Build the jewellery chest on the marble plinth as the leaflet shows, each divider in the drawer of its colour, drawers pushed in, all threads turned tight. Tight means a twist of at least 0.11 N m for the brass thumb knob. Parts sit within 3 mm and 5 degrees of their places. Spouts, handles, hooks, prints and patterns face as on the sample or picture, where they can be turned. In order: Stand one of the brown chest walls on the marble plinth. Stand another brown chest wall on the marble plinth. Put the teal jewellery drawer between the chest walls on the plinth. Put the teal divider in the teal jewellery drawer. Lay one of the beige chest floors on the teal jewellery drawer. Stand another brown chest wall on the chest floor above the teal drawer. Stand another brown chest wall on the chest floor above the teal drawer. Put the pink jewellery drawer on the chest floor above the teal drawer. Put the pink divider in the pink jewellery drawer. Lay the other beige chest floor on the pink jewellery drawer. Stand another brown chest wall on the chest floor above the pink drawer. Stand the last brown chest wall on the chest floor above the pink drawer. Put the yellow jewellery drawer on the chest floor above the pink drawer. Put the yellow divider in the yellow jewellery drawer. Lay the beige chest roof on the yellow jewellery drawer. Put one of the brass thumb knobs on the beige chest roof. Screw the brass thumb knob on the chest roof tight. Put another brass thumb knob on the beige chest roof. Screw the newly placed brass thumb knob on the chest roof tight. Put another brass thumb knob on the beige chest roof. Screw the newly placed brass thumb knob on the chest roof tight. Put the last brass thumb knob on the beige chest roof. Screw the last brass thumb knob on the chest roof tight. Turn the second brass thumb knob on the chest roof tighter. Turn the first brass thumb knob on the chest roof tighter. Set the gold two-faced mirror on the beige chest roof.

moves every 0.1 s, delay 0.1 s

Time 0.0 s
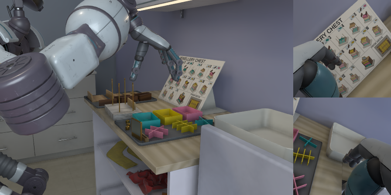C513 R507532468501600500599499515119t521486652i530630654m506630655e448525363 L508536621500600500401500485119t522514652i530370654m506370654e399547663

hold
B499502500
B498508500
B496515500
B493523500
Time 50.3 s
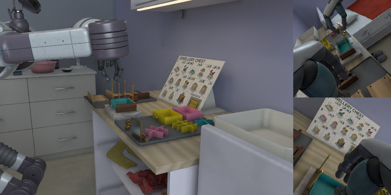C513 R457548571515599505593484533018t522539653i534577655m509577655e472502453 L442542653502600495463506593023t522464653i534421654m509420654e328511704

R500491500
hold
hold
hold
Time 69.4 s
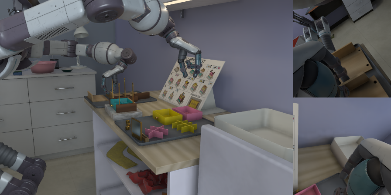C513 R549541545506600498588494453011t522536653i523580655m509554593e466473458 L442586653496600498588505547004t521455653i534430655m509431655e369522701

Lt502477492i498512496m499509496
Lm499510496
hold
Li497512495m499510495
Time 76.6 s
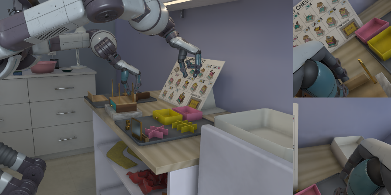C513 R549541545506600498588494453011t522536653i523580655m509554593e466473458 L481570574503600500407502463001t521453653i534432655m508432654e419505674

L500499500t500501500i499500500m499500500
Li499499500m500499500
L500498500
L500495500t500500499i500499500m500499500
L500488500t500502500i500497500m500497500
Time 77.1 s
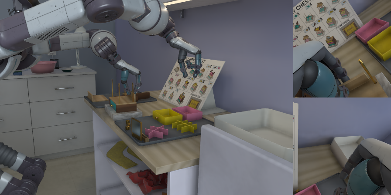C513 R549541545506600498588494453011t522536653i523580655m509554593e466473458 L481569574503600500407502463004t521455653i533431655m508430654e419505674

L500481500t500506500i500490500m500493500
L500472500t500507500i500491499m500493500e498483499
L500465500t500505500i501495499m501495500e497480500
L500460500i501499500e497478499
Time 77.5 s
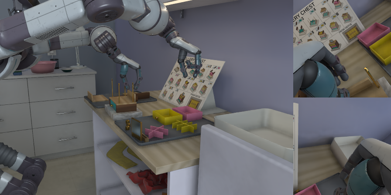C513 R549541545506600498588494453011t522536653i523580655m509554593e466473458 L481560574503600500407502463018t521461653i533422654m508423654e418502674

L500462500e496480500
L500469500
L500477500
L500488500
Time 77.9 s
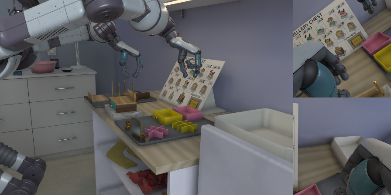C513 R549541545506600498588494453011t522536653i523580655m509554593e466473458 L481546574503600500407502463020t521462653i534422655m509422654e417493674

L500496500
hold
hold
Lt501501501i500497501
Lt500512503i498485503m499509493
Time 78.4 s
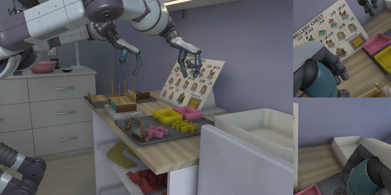C513 R549541545506600498588494453011t522536653i523580655m509554593e466473458 L481544574503600500407502463020t521463653i534422655m509422654e417492674

Lt500530503i498467503m498522472
Lt500540499i490463499m499521454
Lt501536496i492467495m501512456
Lt501523496i493481495m501502471
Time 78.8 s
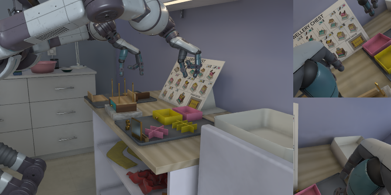C513 R549541545506600498588494453011t522536653i523580655m509554593e466473458 L481544574503600500407502463062t521497655i527384657m507446614e417492674

Li496491497m501500486
Lt500504499
hold
hold
L499500505500499500500t500496501i500504501
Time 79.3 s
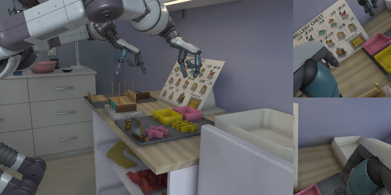C513 R549541545506600498588494453011t522536653i523580655m509554593e466473458 L481544574503600500407502463085t522514652i522370653m509446593e417492674

L498500512t500495501i500505501
L495501523500499500500i500504501
L493504533500498500500t499498501e472505523
L491510543500497500500e463509529
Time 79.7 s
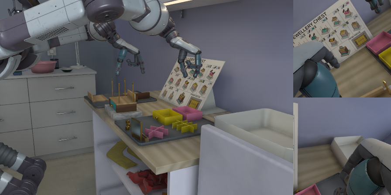C513 R549541545506600498588494453011t522536653i523580655m509554593e466473458 L480544580503600500408502462078t522509653i522375654m509446593e413493677

L490517552500497500500t500499500e454515533
L488526557500497500500e448520535
L487535559500497501500e444523532
L489542554500497500500e449524525
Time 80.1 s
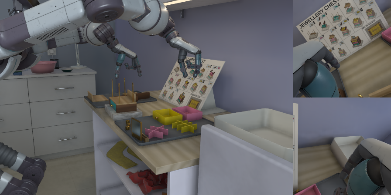C513 R549541545506600498588494453011t522536653i523580655m509554593e466474458 L476553601503600500409502458077t522508653i522376654m509446593e395499690

L491549546500497500500
L493549535
L495543526501499500500
L497533516501499500500
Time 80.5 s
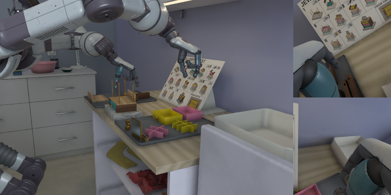C513 R549541545506600498588494453011t522536653i523580655m509554593e466473458 L472574620502600500411502455077t522508653i522376654m509446593e375511699

L498524507
L500514501e501501500
Le501499500
hold
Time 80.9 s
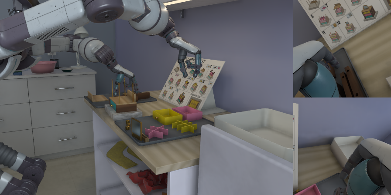C513 R549541545506600498588494453011t522536653i523580655m509554593e466473458 L472581622502600501411502454077t522508653i522376654m509446593e373513700

hold
hold
L500502500
L500504500
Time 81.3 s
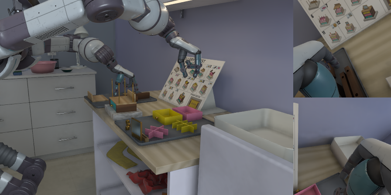C513 R549541545506600498588494453011t522536653i523580655m509554593e466473458 L471581622502600501411502454077t522508653i522376654m509446593e374513700

L499505499
L499505499
L499506500
L500506500
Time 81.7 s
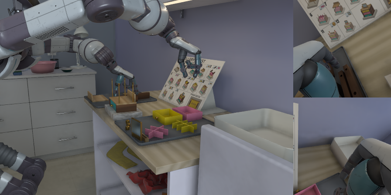C513 R549541545506600498588494453011t522536653i523580655m509554593e466473458 L471583622502600501411502454077t522508653i522376654m509446593e374514699

L500506500499500500500
L500506500
L500507500
L500506500
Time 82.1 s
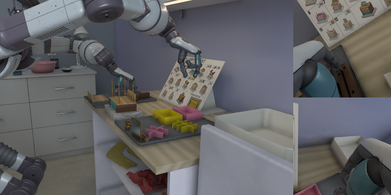C513 R549541545506600498588494453011t522536653i523580655m509554593e466473458 L471585622502600500411502454077t522508653i522376654m509446593e373515700

L500505500
L500503500
hold
hold
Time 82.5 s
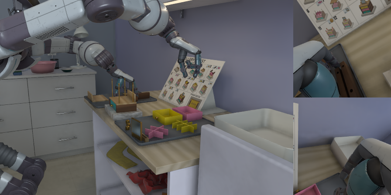C513 R549541545506600498588494453011t522536653i523580655m509554593e466473458 L471587622502600500411502454076t522508653i522376654m509446593e374515699

Lt500499500i500501500
Lt500495500i500506500
Lt500494500i500507500
Lt500494500i500506500
Lt499494500i499507500
Lt499499500i499502500
Lt500490501i500511501m500500498
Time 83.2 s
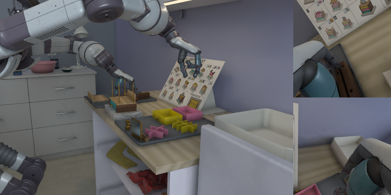C513 R549541545506600498588494453011t522536653i523580655m509554593e466473458 L471587622502600500411502454066t522501653i522384654m509446593e374515699

Lt501480502i501520502m500501496
Lt501473501i502526501m500501496
Lm500500496
Lm500500496
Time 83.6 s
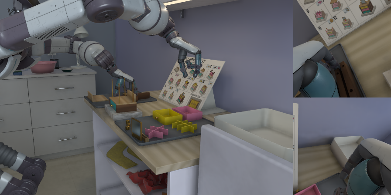C513 R549541545506600498588494453011t522536653i523580655m509554593e466473458 L471587622502600500411502454063t521500653i521386655m509447590e374515699

Lm500500496
Lm500500496
hold
L500496500m500500496
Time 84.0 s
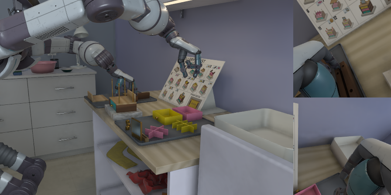C513 R549541545506600498588494453011t522536653i523580655m509554593e466473458 L471587622502600500411502454063t521500653i521386655m509446585e374515699

L500489500
L500478500e499489500
L500470500m500499498
L500461496
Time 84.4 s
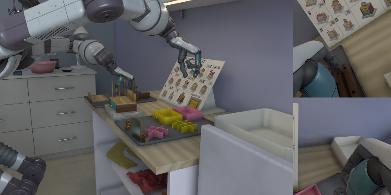C513 R549541545506600498588494453011t522536653i523580655m509554593e466473458 L471583622502600500411502454063t521500653i521386655m509446581e373514700

L500455490
L502449481500501500500m500499499e516481494
L503446472e525476491
L504447462500502500500e536474485
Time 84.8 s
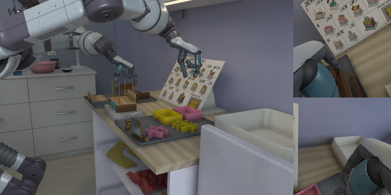C513 R549541545506600498588494453011t522536653i523580655m509554593e466473458 L471565618503600500411502455064t521500653i521386655m509445579e375508699

L504452454500503501500e542473480
L504460447500503501500e550473473
L504468443500503500500e552475469
L505476440500503500500e553477465
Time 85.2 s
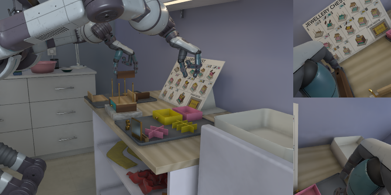C513 R549541545506600498588494453011t522536653i523580655m509554593e466473458 L473544597502600500409502458064t521500653i521386655m509445579e397494688

L505483439500503500500e552479462
L505492441500503500500e549484461
L505497444499503500500e544487460
L504504450499503500500
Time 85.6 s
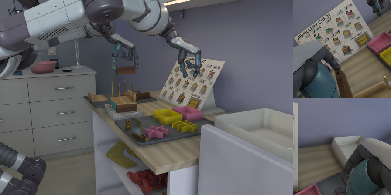C513 R549541545506600498588494453011t522536653i523580655m509554593e466473458 L475538576503600500408502461064t521500653i521386655m509445579e413488676

L503508457
L503509467499502500500
L502509476
L500509486e509500490
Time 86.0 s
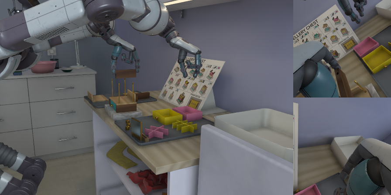C513 R549541545506600498588494453011t522536653i523580655m509554593e466473458 L476540557502600499407502464064t521500653i521386655m509445579e427487662

L500510494e504502497
L500507499
hold
hold
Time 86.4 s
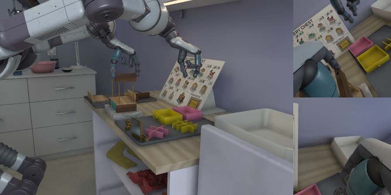C513 R549541545506600498588494453011t522536653i523580655m509554593e466474458 L476544553502600498406501465064t521500653i521386655m509445579e430488659

hold
hold
L500501500
L500501500501501500500
L500502500
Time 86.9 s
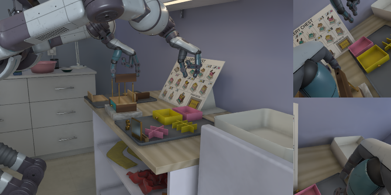C513 R549541545506600498588494453011t522536653i523580655m509554593e466474458 L476544554502600498406501465064t521500653i521386655m509445579e430488659

L500502499501500500500
L500504499
L500504499501500500500
L500504500
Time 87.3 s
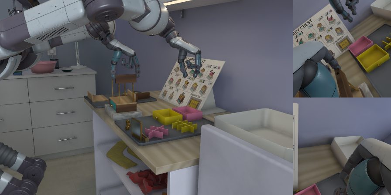C513 R549541545506600498588494453011t522536653i523580655m509554593e466474458 L476545553502600499406502465064t521500653i521386655m509445579e430489659

L500503500
L500503500
hold
hold
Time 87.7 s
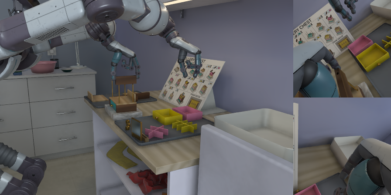C513 R549541545506600498588494453011t522536653i523580655m509554593e466474458 L476547553502600500406502465064t521500653i521386655m509445579e431489658

hold
L500504499
L500509499
L500516500
L500521500e503510500
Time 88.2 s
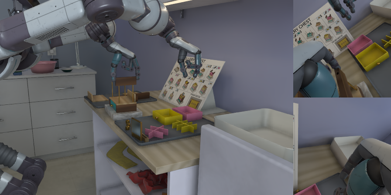C513 R549541545506600498588494453011t522536653i523580655m509554593e466474458 L476548553502600500406502465064t521500653i521386655m509445579e431490658

L500526500e503512499
L501529499e504514498
L500531500e503517501
L501527500e503516499
